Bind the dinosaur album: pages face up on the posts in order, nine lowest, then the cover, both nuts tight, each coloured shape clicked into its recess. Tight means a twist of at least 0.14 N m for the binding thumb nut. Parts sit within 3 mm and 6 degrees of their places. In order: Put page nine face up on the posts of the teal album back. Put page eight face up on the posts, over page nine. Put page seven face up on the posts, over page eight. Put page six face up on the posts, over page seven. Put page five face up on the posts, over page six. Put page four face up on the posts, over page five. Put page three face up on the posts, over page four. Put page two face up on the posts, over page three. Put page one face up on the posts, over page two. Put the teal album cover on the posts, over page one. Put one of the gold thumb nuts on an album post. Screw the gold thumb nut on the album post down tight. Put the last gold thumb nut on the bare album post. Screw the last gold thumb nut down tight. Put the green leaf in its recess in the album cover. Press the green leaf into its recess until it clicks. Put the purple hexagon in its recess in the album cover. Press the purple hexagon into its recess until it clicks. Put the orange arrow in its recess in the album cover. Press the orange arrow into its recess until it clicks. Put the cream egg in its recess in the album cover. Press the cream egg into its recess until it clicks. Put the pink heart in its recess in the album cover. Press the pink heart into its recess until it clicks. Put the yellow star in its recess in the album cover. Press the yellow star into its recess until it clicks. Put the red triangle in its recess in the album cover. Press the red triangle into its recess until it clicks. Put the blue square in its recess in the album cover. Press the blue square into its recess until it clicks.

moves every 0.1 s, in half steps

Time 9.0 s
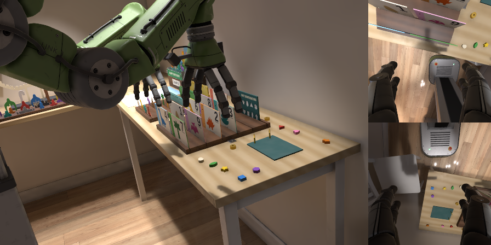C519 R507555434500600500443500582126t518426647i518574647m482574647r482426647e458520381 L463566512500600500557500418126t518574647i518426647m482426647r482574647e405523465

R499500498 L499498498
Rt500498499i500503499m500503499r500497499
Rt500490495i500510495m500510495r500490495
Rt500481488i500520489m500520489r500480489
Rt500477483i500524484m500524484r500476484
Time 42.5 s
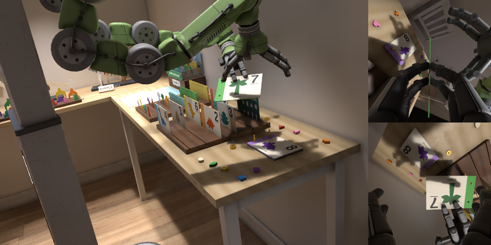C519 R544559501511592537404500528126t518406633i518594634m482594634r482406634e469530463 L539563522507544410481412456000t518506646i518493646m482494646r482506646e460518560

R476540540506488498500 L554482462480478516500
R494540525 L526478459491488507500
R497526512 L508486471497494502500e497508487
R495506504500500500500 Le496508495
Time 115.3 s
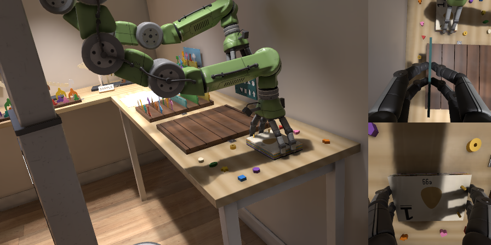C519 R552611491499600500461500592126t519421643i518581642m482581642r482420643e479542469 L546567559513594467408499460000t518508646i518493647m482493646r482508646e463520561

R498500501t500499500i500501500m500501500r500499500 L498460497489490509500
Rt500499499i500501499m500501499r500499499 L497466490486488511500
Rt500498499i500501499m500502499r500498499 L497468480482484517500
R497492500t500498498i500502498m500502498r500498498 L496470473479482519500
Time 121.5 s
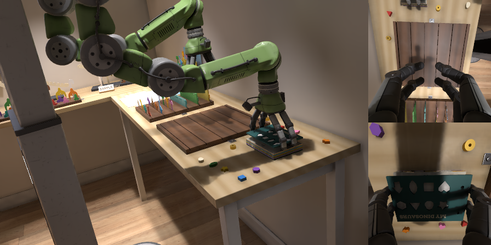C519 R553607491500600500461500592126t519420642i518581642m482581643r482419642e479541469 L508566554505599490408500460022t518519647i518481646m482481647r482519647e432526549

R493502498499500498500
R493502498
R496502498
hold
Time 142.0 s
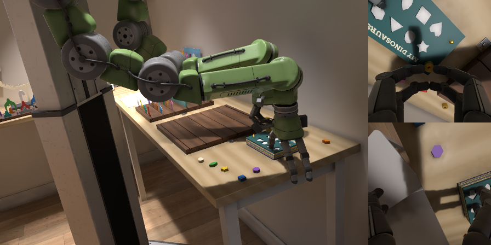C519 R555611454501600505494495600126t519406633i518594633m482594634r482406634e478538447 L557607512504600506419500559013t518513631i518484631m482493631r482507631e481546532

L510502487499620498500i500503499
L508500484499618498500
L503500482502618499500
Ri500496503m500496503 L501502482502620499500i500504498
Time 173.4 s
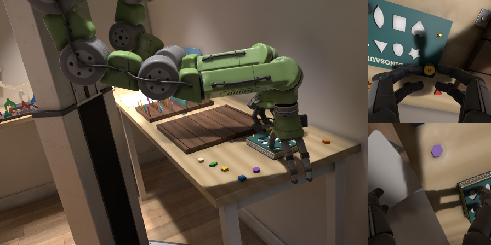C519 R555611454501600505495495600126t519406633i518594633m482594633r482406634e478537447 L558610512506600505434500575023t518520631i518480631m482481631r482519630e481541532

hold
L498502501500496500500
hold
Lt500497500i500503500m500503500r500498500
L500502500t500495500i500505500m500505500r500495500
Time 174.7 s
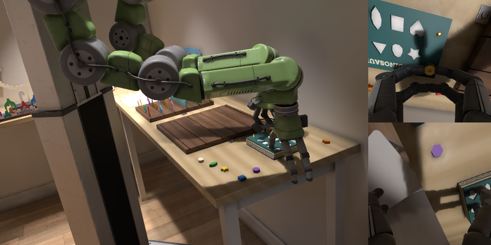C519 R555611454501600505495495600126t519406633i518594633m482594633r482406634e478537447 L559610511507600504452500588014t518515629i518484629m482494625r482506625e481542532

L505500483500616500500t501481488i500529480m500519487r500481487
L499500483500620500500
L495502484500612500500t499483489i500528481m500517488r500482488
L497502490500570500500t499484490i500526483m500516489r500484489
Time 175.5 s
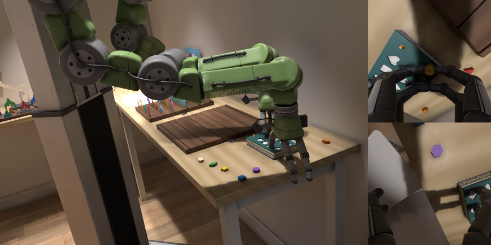C519 R555611454501600505495495600126t519406633i518594633m482594634r482406634e479537447 L559610507507600497545500590013t519514630i518485630m482495627r482506627e481545532

L499502496500524500500
Ri500491506 L498502494500546500500r500495497
L497502493500556500500m500505497
L495502494500556500500
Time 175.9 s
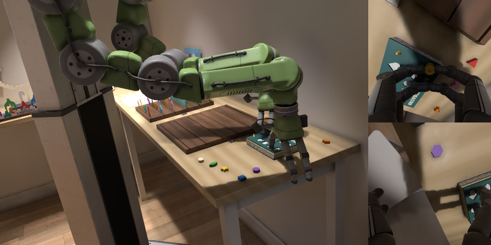C519 R555611454501600505495495600126t519406633i518595633m482594633r482406634e479537447 L558610505506600495567500574014t519515630i518485630m482494627r482506628e482545532

L495502497500536500500
hold
Ri500490507 Lt499491495i501515492m500506496r500494496
hold
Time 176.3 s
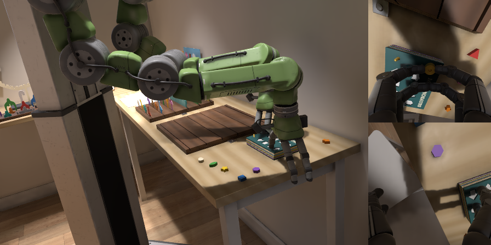C519 R555611454501600505495495600126t519406633i518595633m482595633r482406634e478537447 L558610505505600494578500563014t519515630i518485630m482494627r482506628e482545532

Ri500489507m500490506 L499502498500504500500
L498502497500524500500i501515492
L493502495499546498500i501516491m500507496r500493495
Rm500490506 L492502496499558498500t501490495i501516491
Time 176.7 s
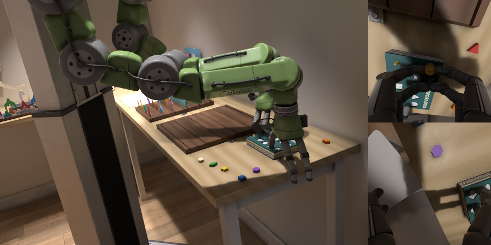C519 R555611454501600505495495600126t519406633i518595634m482594634r482406634e478537447 L557610505504600494588500548014t518515630i518485630m482494627r482506627e482546532

L492502496500556500500i501516491
L495502497500536500500r500492495
Li501517491
hold
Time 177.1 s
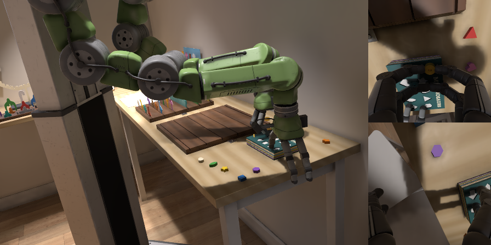C519 R555611454501600505495495600126t519406633i518595634m482594634r482406634e479537447 L556610504502600493597500523014t519515630i518485630m482494627r482506627e481546532

Ri500489506 Lt499491495i501516491r500493495
L497502500500508500500
L492502499500548500500
Rm500491506 L486502498498584501500
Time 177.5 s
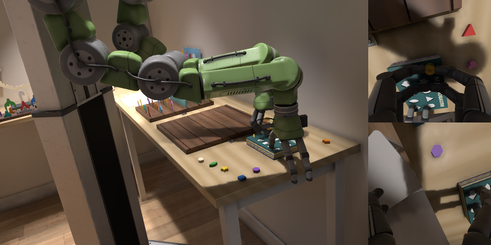C519 R555611454501600505495495600126t519406633i518594634m482594634r482406634e478537447 L555610504501600493600500509014t518515630i518485630m482494627r482506627e481547532

L490502500498566501500
hold
L499502498
Ri500490506m500491505
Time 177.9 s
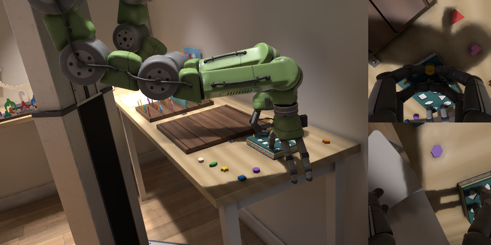C519 R555611454501600505495495600126t519406633i518594634m482594634r482406634e478537447 L554610504498600492598500480014t518515630i518485630m482494627r482506627e482547532

L497502500500508500500
L491502502500550500500
L488502504500586500500
L490502503500566500500
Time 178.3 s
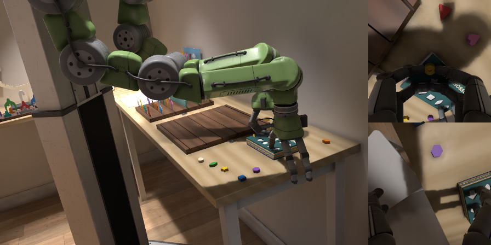C519 R555611454501600505495495600126t519406633i518594634m482594634r482406634e478537447 L552610505496600493586500449014t518515630i518485630m482494627r482506627e482548532

Rm500492505 L496502501500526500500
hold
hold
Ri500491506 Lt500493496i501513493m500506496r500494496
L499502498500498500500t500497499i500505498m500502499r500498499
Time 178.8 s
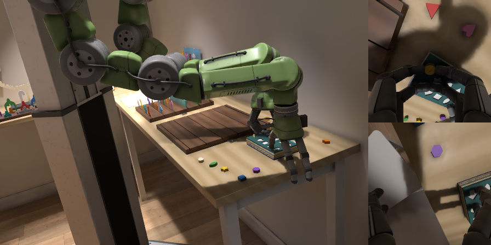C519 R555611454501600505495495600126t519406633i518594633m482594634r482406634e479537447 L552610505495600494580500440014t518515630i518485630m482494627r482506627e482548532

L499502498500496500500t500501500i500500501m500499500r500501500
Rm500492505 L502502499498488501500i500499500
L505500496498454501500t500502500i500498500m500498500r500502500
L512498496500416500500t500503500i500497500m500498500r500502500
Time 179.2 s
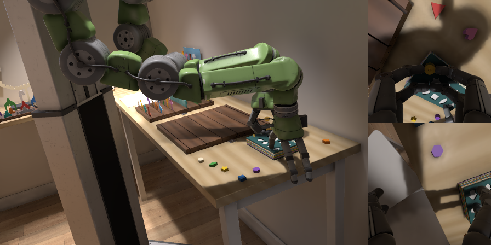C519 R555611454501600505495495600126t519406633i518595633m482594633r482406634e478537447 L552610504496600493585500447016t518516630i518484631m482493627r482507628e482547532

L516498498500394500500t500506500i500494500m500492500r500508500
L517496499500386500500m500490502r500510502
Ri500489507 L515498503500382500500t500501500i500498500m500491502r500509502
L515498506500380500500i500501500m500494502r500506502
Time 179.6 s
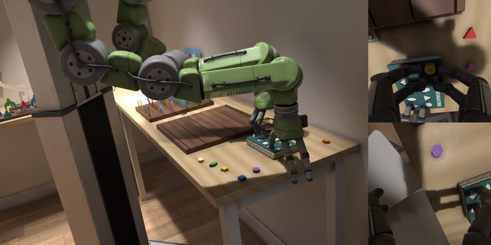C519 R555611454501600505495495600126t519406633i518595633m482594633r482406634e478537447 L556609504502600493594500533027t518522630i518479631m482484629r482516629e481546532

L513500510500382500500m500496502
L512500511500382500500r500502501
L508500514500382500500
L505498516502382499500
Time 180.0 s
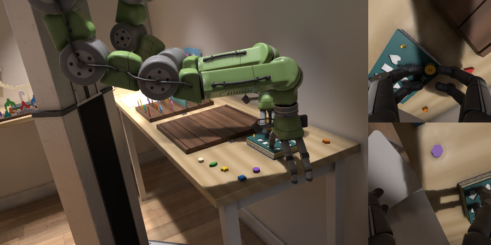C519 R555611454501600505495495600126t519406633i518595633m482594633r482406634e478537447 L559609507507600497534500594024t518520630i518480630m482481630r482519630e481543532

L502500519502382499500
L497504518500382500500
L492504516500380500500
L491502515500388500500
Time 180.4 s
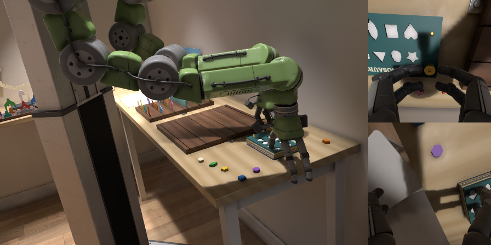C519 R555611454501600505495495600126t519406633i518595633m482594633r482406634e478537447 L558610511507600504450500586024t518520630i518481630m482480630r482519630e482541532

L493502508500430500500
L498502501500474500500
Ri500489507 Lt501498500
Li500499501
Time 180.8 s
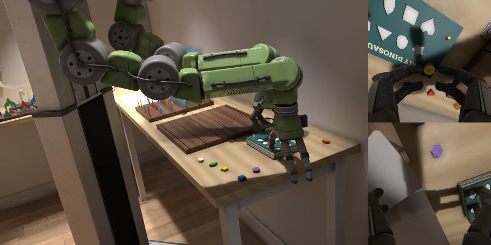C519 R555611454501600505495495600126t519406633i518595633m482594633r482406634e479537447 L558610512505600506425500566025t519522632i518481630m482480630r482519630e482539532

Li500502501m500503500r500498500
Ri500488507 L500500497500502500500t500498499i500504501m500505500r500495500
L502500496499504498500
L502502496499506498500i500505500m500505500r500495500
L500502497500506500500i500499500m500505500r500495500
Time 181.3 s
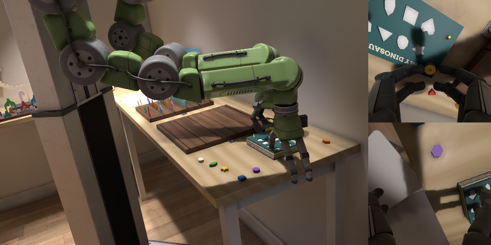C519 R555611454501600505495495600126t519406633i518594633m482594633r482406634e479537447 L558610512506600506427500568023t519523632i518484631m482485631r482515630e482540532

Lt500493496i500506497m500505497r500495497
L500502497500510500500t500484491i500518489m500516489r500484489
L504500492500544500500t500477486i500529480m500525480r500475480
Ri500489507 L507500487500582500500t500475484i500531477m500524481r500476481
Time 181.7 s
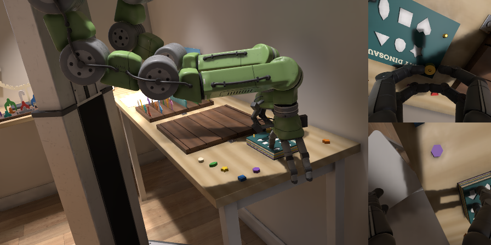C519 R555611454501600505495495600126t519406633i518594633m482594634r482406634e479537447 L559610512506600505437500578020t519521631i518485630m482494625r482506625e482540532

L506500482500606500500t500474483i500532475m500523483r500478484
L502498480499616498500i500532476m500523484
Rm500493506 L499498480499620498500m500523483
Rm500493505 L496500483499612498500t497475483r500477482
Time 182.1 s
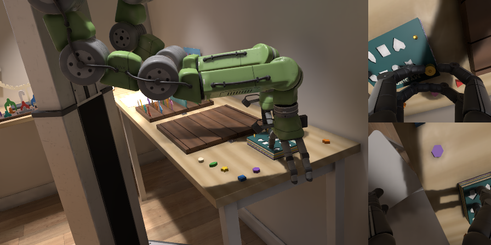C519 R555611454501600505495495600126t519406633i518594633m482594634r482406634e478537446 L559610508508600499513500599018t522520632i518486630m482495627r482506626e482542532

L498500488500572500500
L501500494499528498500
Rm500494504 Lt499489494i500518487m500522483r500478483
L502500499500500500500t500488494i500519487
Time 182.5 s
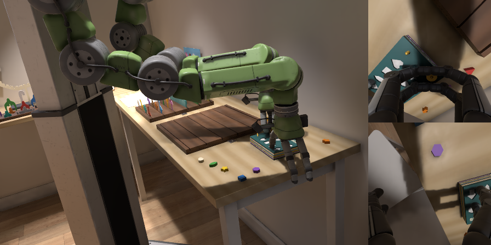C519 R555611454501600505495495600126t519406633i518594634m482593635r482406634e478537446 L559610507507600496544500590000t518508625i518497625m482495627r482506627e481543532

Rm500495503 Lt500504506i500493506m500495504r500505504
Lt500502503i500499502m500501500r500499501
Rm500496503 Lt500498501i500502499m500505498r500495498
Rm500496503 L502500499t500500499i500500499m500502498r500498498
